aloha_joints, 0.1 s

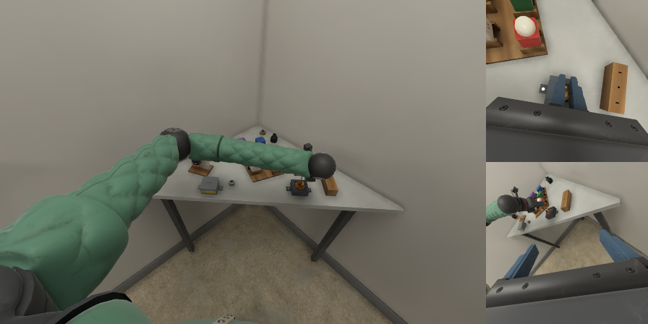R joints -24 32 58 134 -82 87 -6, 419 -552 1107, 65 56 -51, 36 -82 -44, 110. L joints 72 15 -92 107 -147 94 99, 726 -139 956, 61 8 -79, 13 -99 0, 9. Torso joints 762. Base. Camera 140 11 1527, 72 15 -68, 20 -98 0
[1.261, 0.266, -1.610, 1.866, -2.557, 1.649, 1.721, 0.08, -0.425, 0.556, 1.008, 2.334, -1.439, 1.524, -0.105, 1.00, 0.762, 0.000, 0.000, 0.000]

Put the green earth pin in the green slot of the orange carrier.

[1.256, 0.265, -1.614, 1.862, -2.564, 1.644, 1.722, 0.00, -0.425, 0.556, 1.008, 2.334, -1.439, 1.524, -0.105, 1.00, 0.762, 0.000, 0.000, 0.000]
